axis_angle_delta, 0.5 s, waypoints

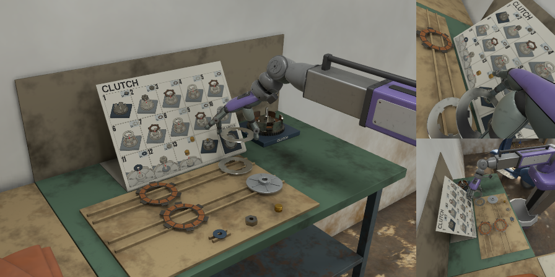R 721 261 113, 3 3 -100, 63 78 4, 93, tips 16 -13 120, 25 130 103, 4 95 125, -15 127 108, -32 110 92. Base. Camera -258 863 656, 80 -42 -44, -46 -89 1

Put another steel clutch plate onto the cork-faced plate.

position: 4.0 -12.3 1.1; rotation: -0.10 -0.04 -0.99 5.0; thumb: -0.1 0.9 0.2; index: 0.0 0.0 0.0; middle: 0.0 -1.2 0.0; ring: 0.0 0.0 0.0; little: 0.0 0.0 0.0
